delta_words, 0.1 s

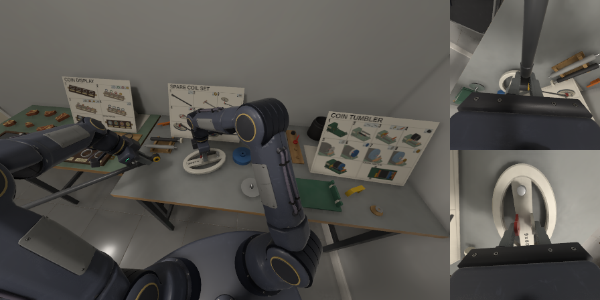R -103 583 465, 0 100 0, 33 0 -95, 39. L -323 503 376, 35 91 23, -56 1 83, 17. Base. Camera 650, 0 76 65, 100 0 0

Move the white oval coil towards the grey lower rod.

R right 1 down 15 near 1 cw 1 close 10 L right 0 tipaway 0 close 17 B500500500
